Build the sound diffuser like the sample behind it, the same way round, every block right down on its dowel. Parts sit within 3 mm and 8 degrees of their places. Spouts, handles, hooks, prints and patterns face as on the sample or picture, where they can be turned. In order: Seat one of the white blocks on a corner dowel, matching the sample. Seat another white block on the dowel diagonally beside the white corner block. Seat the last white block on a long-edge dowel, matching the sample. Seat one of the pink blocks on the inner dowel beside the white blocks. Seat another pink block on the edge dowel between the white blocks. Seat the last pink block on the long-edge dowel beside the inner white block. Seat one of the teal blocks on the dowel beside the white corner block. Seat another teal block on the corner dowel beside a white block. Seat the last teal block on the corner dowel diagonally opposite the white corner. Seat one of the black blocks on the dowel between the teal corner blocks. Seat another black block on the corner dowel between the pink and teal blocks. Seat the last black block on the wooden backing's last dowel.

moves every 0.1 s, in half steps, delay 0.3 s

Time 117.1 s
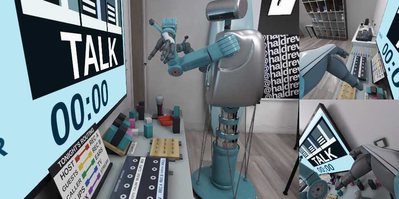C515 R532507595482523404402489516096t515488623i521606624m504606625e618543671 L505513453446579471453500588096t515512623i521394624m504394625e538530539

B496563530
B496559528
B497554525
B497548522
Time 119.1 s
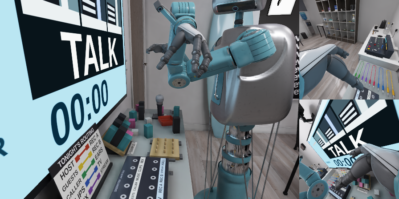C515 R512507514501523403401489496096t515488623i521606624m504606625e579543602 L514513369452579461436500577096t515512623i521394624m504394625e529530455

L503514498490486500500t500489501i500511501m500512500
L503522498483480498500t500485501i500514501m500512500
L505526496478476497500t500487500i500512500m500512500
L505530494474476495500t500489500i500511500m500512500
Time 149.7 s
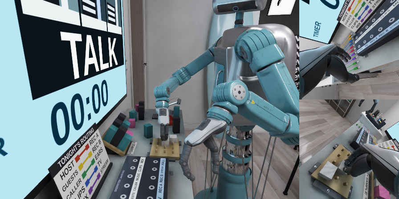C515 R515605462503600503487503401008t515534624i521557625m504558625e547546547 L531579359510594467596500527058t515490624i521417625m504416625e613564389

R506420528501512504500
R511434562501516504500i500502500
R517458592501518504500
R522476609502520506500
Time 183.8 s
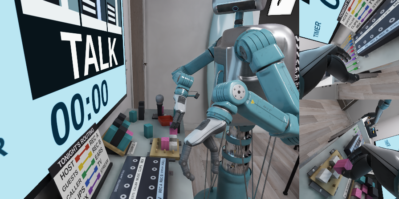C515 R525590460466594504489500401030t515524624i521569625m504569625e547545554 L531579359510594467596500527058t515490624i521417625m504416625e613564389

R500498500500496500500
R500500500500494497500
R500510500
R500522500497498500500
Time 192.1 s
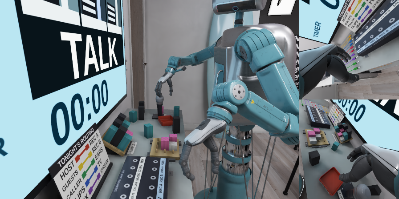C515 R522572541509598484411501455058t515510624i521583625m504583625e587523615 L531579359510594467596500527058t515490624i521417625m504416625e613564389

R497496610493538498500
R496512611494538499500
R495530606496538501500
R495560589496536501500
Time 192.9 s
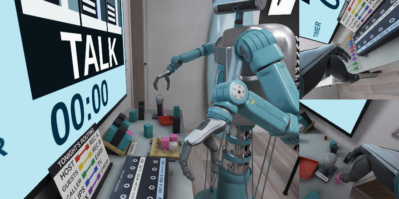C515 R520575584498596473400500509058t515510624i521583625m504583625e610507621 L531579359510594467596500527058t515490624i521417625m504416625e613564389

R498568497498518501500
R499536496498510501500
R499512498
hold
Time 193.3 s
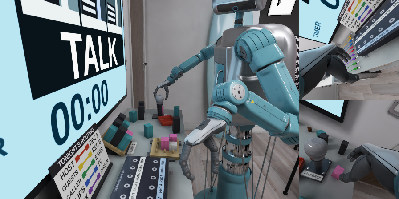C515 R519594590491595470405500530058t515510624i521583625m504583625e607515620 L531579359510594467596500527058t515490624i521417625m504416625e613564389

hold
R498522494t500504500i500497500m500497500e488510497
R496542488t500509500i500492500m500492500
R495548486t500513500i500488500m500488500
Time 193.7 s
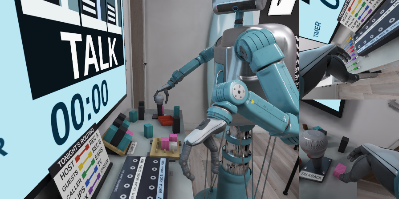C515 R518599590489595470406500534058t515510624i521583625m504583625e606518619 L531579359510594467596500527058t515490624i521417625m504416625e613564389

R498542487502502499500t500511500i500488500m500488500
R500526493t500510500i500488500m500488500
R499510498t500506500i500488500
R500506500t500508498i500495499m500499499
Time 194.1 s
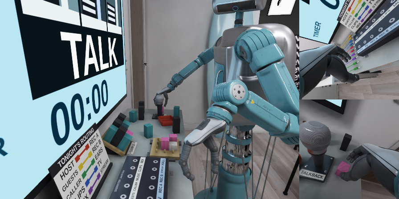C515 R518604588489595470406500534047t515516624i521578625m504578625e603522618 L531579359510594467596500527058t515490624i521417625m504416625e613564389

Rt501521494i499490496m500496497
Rt502531490i499485494m501493497
Rt502528491i499484494m501493497
R501504502500500500500t503530490i499481494m500489497
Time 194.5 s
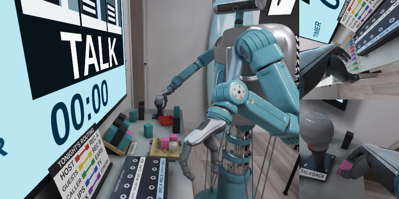C515 R517608587489595471406500535032t515521625i521568626m504568626e602525617 L531579359510594467596500527058t515490624i521417625m504416625e613564389

Rm500489497
hold
R500494500
R500474500
R500444500500498500500
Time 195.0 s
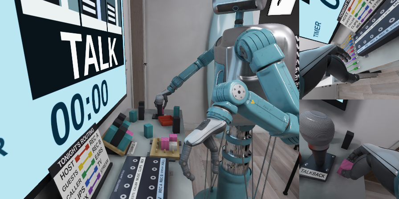C515 R517609587489595471406500535030t516524624i520569625m504569625e603525617 L531579359510594467596500527058t515490624i521417625m504416625e613564389

R500416500
R497398500500496500500
R495390496
R494386495500494500500
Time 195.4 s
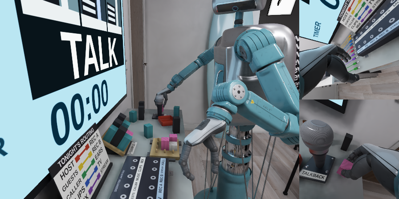C515 R518603587489595471406500535030t516524624i520569625m504569625e604521619 L531579359510594467596500527058t515490624i521417625m504416625e613564389

R493384490
R485388484500494500500
R475394474
R461424454497496500500t502529490i500480494
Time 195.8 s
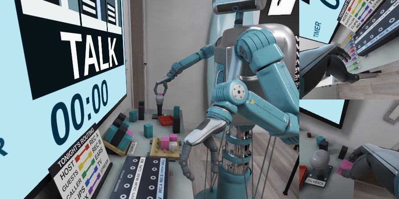C515 R517581587490595471405500532030t516524624i520569625m504569625e608510621 L531579359510594467596500527058t515490624i521417625m504416625e613564389

R444470432497494500500
R432506416500494500500e404562479
R430518407
R438522404500496500500
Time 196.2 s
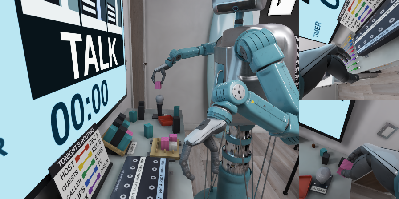C515 R512560581491595470404500529030t516524624i520569625m504569625e605508621 L531579359510594467596500527058t515490624i521417625m504416625e613564389

R445524401500496500500
R451524399501496502500
R456524395501496502500
R464524392498494501500e427534437
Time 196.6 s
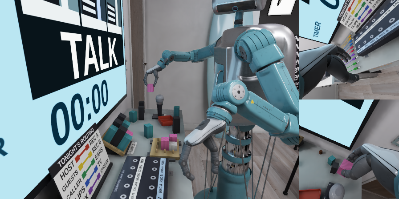C515 R498562562492595470403500526030t516524624i521569625m504569625e585521615 L531579359510594467596500527058t515490624i521417625m504416625e613564389

R473524390e433530435
R483524390500496500500e440530430
R490524387501494502500e447532427
R499524388501494502500e455528426
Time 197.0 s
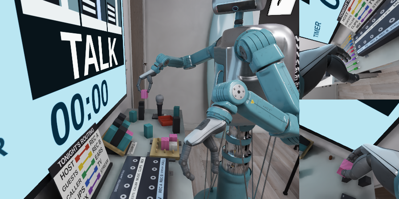C515 R489568541493595469402500522030t516524624i521569625m504569625e567530602 L531579359510594467596500527058t515490624i521417625m504416625e613564389

R509526388500496500500e461528424
R514524389498496501500e468526424
R523524390498496501500
R531522392500496500500
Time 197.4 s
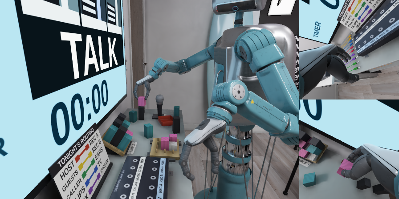C515 R486573517494595470402500518030t516524624i521569625m504569625e556537587 L531579359510594467596500527058t515490624i521417625m504416625e613564389

R538522394500496500500
R543522395500496500500
R549522398500496500500e492518423
R551524404500496500500e497516427
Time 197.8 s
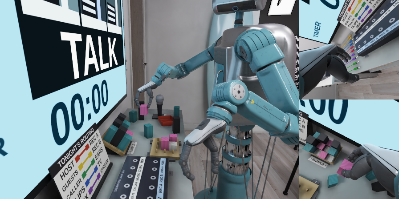C515 R490578494495595469401500516030t516524624i521569625m504569625e550542571 L531579359510594467596500527058t515490624i521417625m504416625e613564389

R547530417500496500500e505518434
R539536436e511520449
R524542465500498500500
R509534486
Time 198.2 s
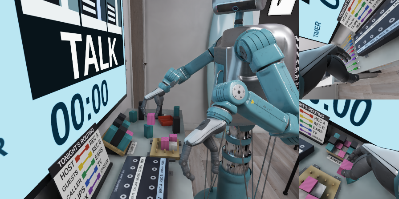C515 R500583473496595469401500513030t516524624i521569625m504569625e548547554 L531579359510594467596500527058t515490624i521417625m504416625e613564389

hold
hold
R500500500
hold
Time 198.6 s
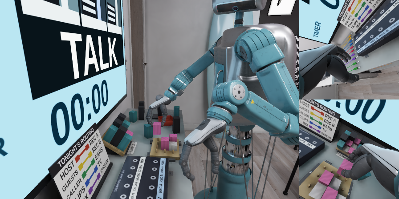C515 R505590464496595469401500512030t516524624i521569625m504569625e551550547 L531579359510594467596500527058t515490624i521417625m504416625e613564389

hold
R501498502500498500500
R501500502503498500500
R501510502t501529490m500489496
R500522500
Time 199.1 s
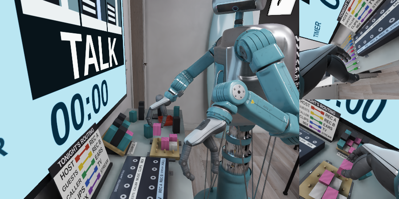C515 R506591464496595469401500511030t516524624i521569625m504569625e551551547 L531579359510594467596500527058t515490624i521417625m504416625e613564389

R500528500
R500528500
R500524500
R502520499
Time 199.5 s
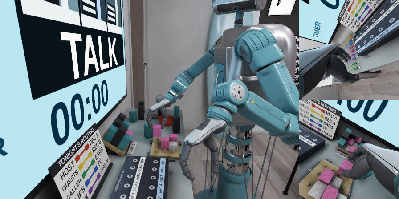C515 R506594464497595470401500511030t515524624i521569625m504569625e551551547 L531579359510594467596500527058t515490624i521417625m504416625e613564389

R503516498
R504516495
R502514496
R500514500
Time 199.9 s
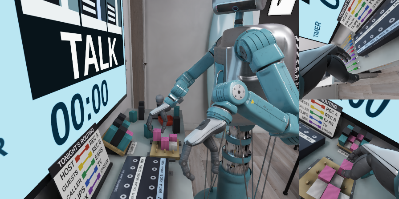C515 R506599464497595470401500511030t515524624i521569625m503569625e553553546 L531579359510594467596500527058t515490624i521417625m504416625e613564389

R501514502500498500500e498498504
R502516503500496500500
R501518504
hold
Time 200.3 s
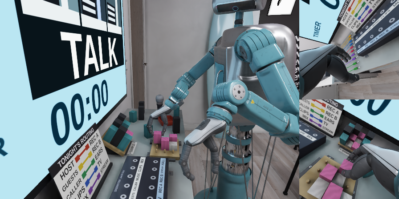C515 R506601463496595470401499511030t515524624i521568625m503569625e554554545 L531579359510594467596500527058t515490624i521417625m504416625e613564389

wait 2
R501510502t501515497i500490498m500494499
R501508502t500500501i500499500m500499500
R500504500500500500500t500499500i500501500m500501500
R500498500t500499500i500502500m500502500
R500472500510500497500t500499499i500502500m500502500
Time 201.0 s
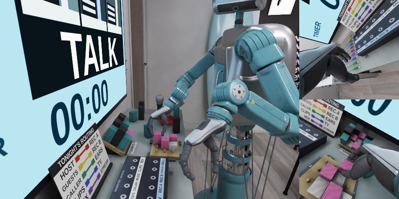C515 R506601463496595470400499509030t515523624i521569625m503569625e554553546 L531579359510594467596500527058t515490624i521417625m504416625e613564389

R499452498519502496500t500498500i500502500m500503500e469464476
R500460497516502498500t500497500i500503500e472466479
R500486500t500499500i500502500
hold
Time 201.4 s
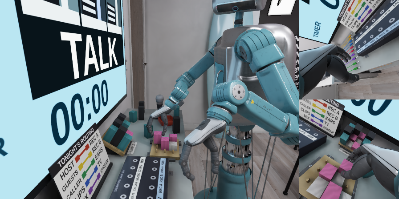C515 R506600464497596472400500509036t515521624i521571626m503571626e553553546 L531579359510594467596500527058t515490624i521417625m504416625e613564389

Rt500501500m501501500
hold
R499500498502500499500t500506500i500494500m500494500
R499500498504500499500t500511500i500488500m500488500
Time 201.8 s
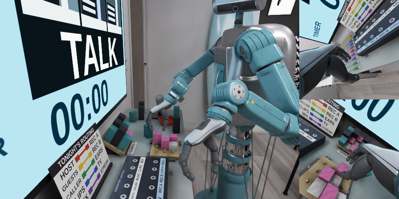C515 R506595463498598479400500510040t515519624i521573626m503573626e549548543 L531579359510594467596500527058t515490624i521417625m504416625e613564389

R499502498506500498500t500512500i500487500m500487500
R499502498508502497500t500511500m500489500
R499502498509502498500t500506500i500494500
R499502498509500498500
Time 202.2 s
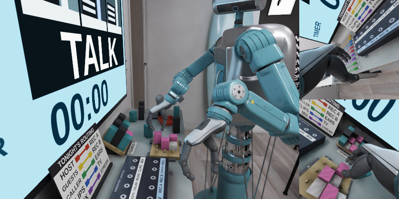C515 R506595463498598481400500510024t515527624i521565626m504565626e549548542 L531579359510594467596500527058t515490624i521417625m504416625e613564389

R500502500509500498500i500498499m500498499
R500502500509502498500i500498499
R500502497509502498500
R500502497509500498500t500501500
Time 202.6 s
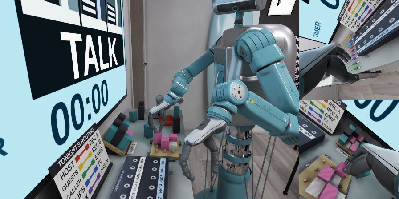C515 R506595463500599487401501511008t515534624i521558626m504557626e548547539 L531579359510594467596500527058t515490624i521417625m504416625e613564389

R500502497508500497500
R500502500508502497500
R500504500506502498500t500502500i500501500m500501500
R500508500
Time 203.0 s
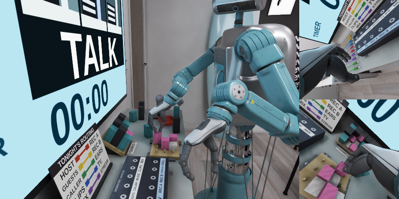C515 R506596463501600493401502511007t515535624i521556625m504556625e548546536 L531579359510594467596500527058t515490624i521417625m504416625e613564389

R500518503
R501528504
R503542508i500500501
R504554509502500496500
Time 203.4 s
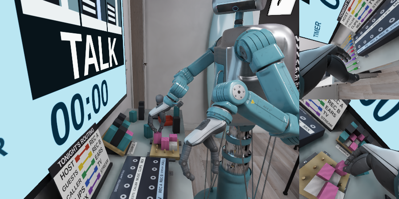C515 R506597463502600496401503512005t515536624i521556625m504557625e548545533 L531579359510594467596500527058t515490624i521417625m504416625e613564389

R504554512t499501500m500501502
R504546509i500502501m500502502
Rt499502500
Ri501503501
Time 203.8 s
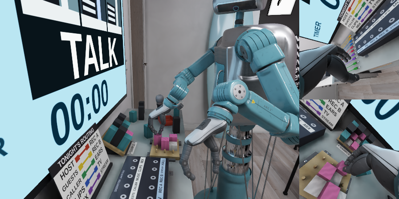C515 R506600463502600495401503512005t516536625i521555625m504556624e549547533 L531579359510594467596500527058t515490624i521417625m504416625e613564389

hold
R504536509t498499499i501506501m500505502
R504508505502500499500t498493499i501513501m500512502e496498505
R498478501500500500500t498485499i501520500m501518501e489488506
R493460508498502501500t499480500i500527499m501526501e487484512
R492456519496504501500t501481500i499518499m500520499
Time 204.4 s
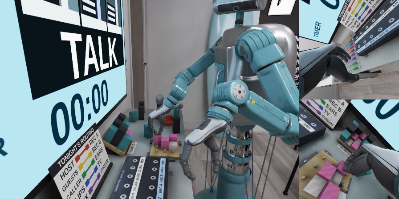C515 R506600463502600495401503511005t516536625i521556625m504556624e549547534 L531579359510594467596500527058t515490624i521417625m504416625e613564389

R482468546496506501500t501487500i499509500m499510499e486488548
R473480570494508502500m499502500e487488570
R465486589491510502500e493490588
R465492599490512500500i500499500e504496592
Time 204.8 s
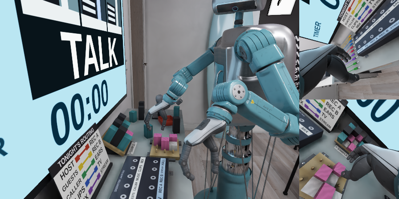C515 R505594465502600494401503513050t514517624i521582625m505581626e547545536 L531579359510594467596500527058t515490624i521417625m504416625e613564389

R463496603490512503500e511498592
R461498602491514504500e516498588
R461500602490514503500e520496583
R463500600490514503500e525494579
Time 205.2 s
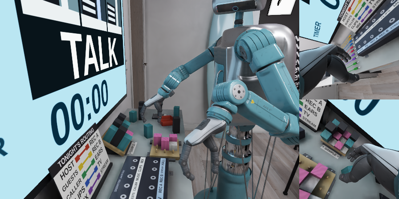C515 R499590482500599488402503519059t515510624i521584625m504584625e546543553 L531579359510594467596500527058t515490624i521417625m504416625e613564389

R464500602491514504500
R463500603491514504500
R461502602491514504500
R461502602491514504500
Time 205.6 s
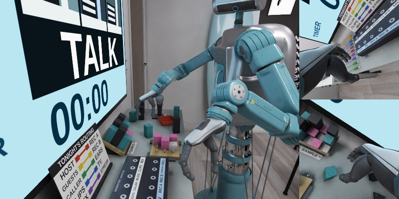C515 R491590503496598481404502529059t515510624i521583625m504584625e550542571 L531579359510594467596500527058t515490624i521417625m504416625e613564389

R463502600491514504500e528484554
R463504600491514504500e526482548
R462506596492512506500e524486539
R465510589492510506500e522492529
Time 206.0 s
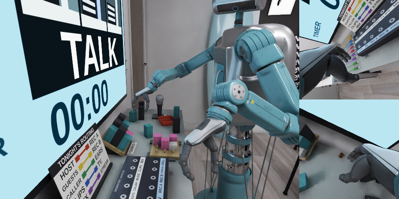C515 R483590524491596475408501538059t515510624i521583625m504584625e557541584 L531579359510594467596500527058t515490624i521417625m504416625e613564389

R469516571494508505500e513496518
R476518551495508504500
R486512525
hold
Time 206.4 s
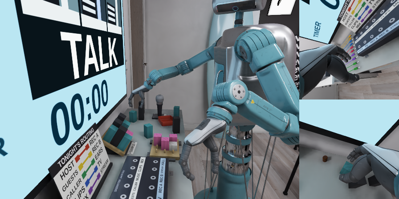C515 R475591544485594470411501546059t515510624i521583625m504584625e562538593 L531579359510594467596500527058t515490624i521417625m504416625e613564389

hold
R500500500
hold
R498512497t500507501i500494501m500494500
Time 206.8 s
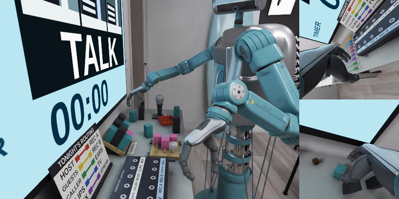C515 R471593551483593468413500549059t515510624i521583625m504584625e563538594 L531579359510594467596500527058t515490624i521417625m504416625e613564389

R496534491502498499500t500512501i500488501m500489500
R494548485t500512500i500488500m500488500
R494548485t500511500i500488500m500487500
R496534491t500510500i500487500m500487500
R499518496t500503499i500496499m500499499
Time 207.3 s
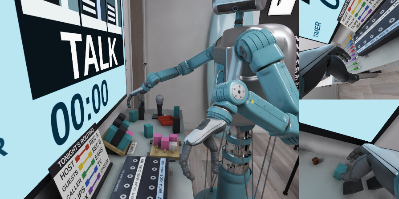C515 R471597551483593469412500548047t515516625i521578626m504578626e562539592 L531579359510594467596500527058t515490624i521417625m504416625e613564389

R500510497t501516495i500491496m500498497
Rt503528491i499485494m500495496
R502508499t503530490i499482494m500492497
Ri499481494m501490497
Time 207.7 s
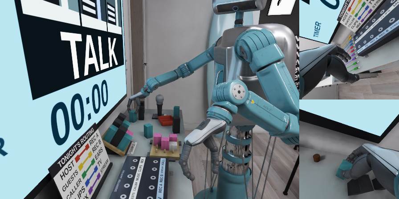C515 R470603549483594469412500548032t515521625i521568627m504568626e561542589 L531579359510594467596500527058t515490624i521417625m504416625e613564389

hold
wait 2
R502488499500498500500
R503466498
R510436493500496500500
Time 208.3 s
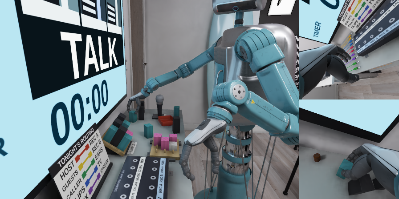C515 R470603548483593469412500548030t515524624i521568625m505569625e561542588 L531579359510594467596500527058t515490624i521417625m504416625e613564389

R522420483500492500500e503466530
R539420468500490500500e507466532
R557432452500488500500
R569450438499488498500
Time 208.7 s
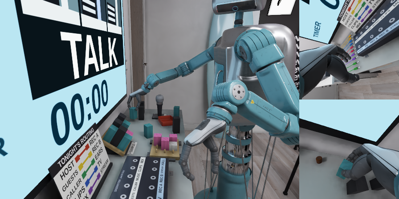C515 R471595547484593469411500546030t515524624i521568625m505569625e562540591 L531579359510594467596500527058t515490624i521417625m504416625e613564389

R571462429499488498500
R572476423502486499500
R570486417502486499500e492510486
R565494413499486498500e488514477
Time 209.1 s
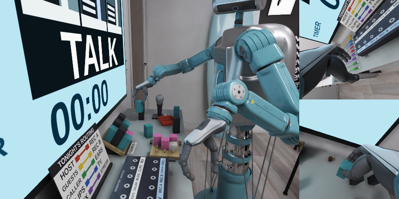C515 R484582536486593467408500539030t515524624i521568625m505569625e564536596 L531579359510594467596500527058t515490624i521417625m504416625e613564389

R561498411499486498500e482520466
R559500408500486500500e478526457
R553500405500486500500e473526448
R547500402499486498500e473524438
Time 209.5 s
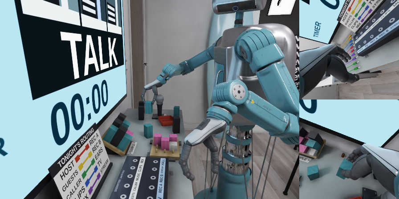C515 R498579519490594466404500530030t515524624i521568625m505569625e563538593 L531579359510594467596500527058t515490624i521417625m504416625e613564389

R544502399499486498500e471524429
R539506398500488500500e471524422
R533510398500488500500e475522416
R525512404500490500500e481518419
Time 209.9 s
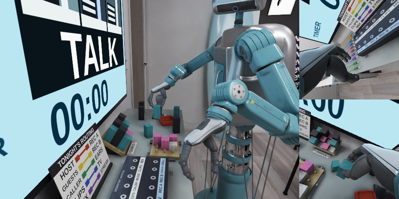C515 R507579502493594465402500521030t515524624i521568625m505569625e557543583 L531579359510594467596500527058t515490624i521417625m504416625e613564389

R521516414500490500500e489514428
R513522440e495512451
R506526465498496501500
R502520486
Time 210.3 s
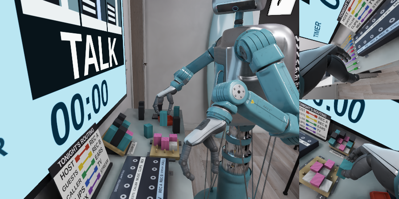C515 R515581478496594465401500512030t515524624i521568625m505569625e552548566 L531579359510594467596500527058t515490624i521417625m504416625e613564389

R502508496
Rm500491498
hold
hold
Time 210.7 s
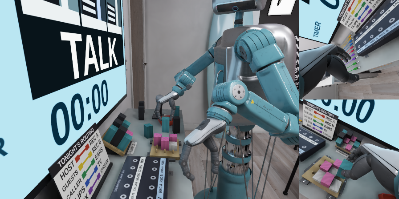C515 R516586471496593465400500509030t515524624i521568625m505569625e552550559 L531579359510594467596500527058t515490624i521417625m504416625e613564389

hold
R500498503502498499500
R498500504504498499500
R500510503
